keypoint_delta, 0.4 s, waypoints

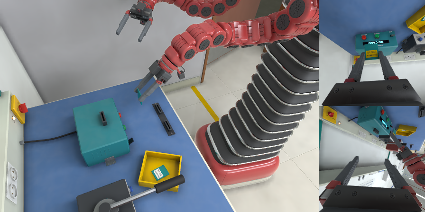R -114 456 781, -35 29 -89, 94 14 -32, 80. L -73 595 601, -67 69 -27, 38 0 -93, 41. Camera 758, 0 74 67, 100 0 0

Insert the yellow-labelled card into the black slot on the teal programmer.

R500500500501500500501500500 L394471434496501510504500492
